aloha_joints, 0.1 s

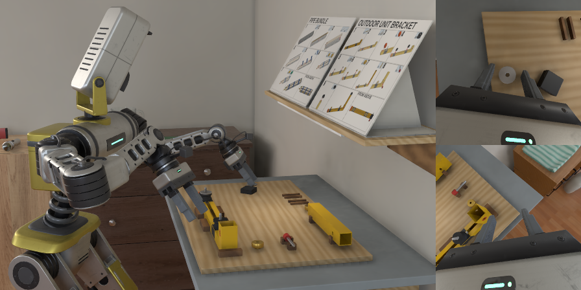R joints 90 51 -80 140 -119 100 92, 398 -174 946, 60 -8 -80, -14 -99 0, 56. L joints -30 53 46 108 -116 71 -4, 370 550 831, 59 7 -80, 12 -99 0, 57. Torso joints 319. Base. Camera 861 -1573 1431, -27 94 -21, 96 28 -1
[-0.531, 0.924, 0.808, 1.880, -2.018, 1.239, -0.063, 0.52, 1.577, 0.895, -1.394, 2.447, -2.079, 1.737, 1.608, 0.51, 0.319, 0.000, 0.000, 0.000]

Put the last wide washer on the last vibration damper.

[-0.531, 0.924, 0.808, 1.880, -2.018, 1.240, -0.063, 0.15, 1.577, 0.894, -1.394, 2.447, -2.079, 1.738, 1.609, 0.51, 0.319, 0.000, 0.000, 0.000]
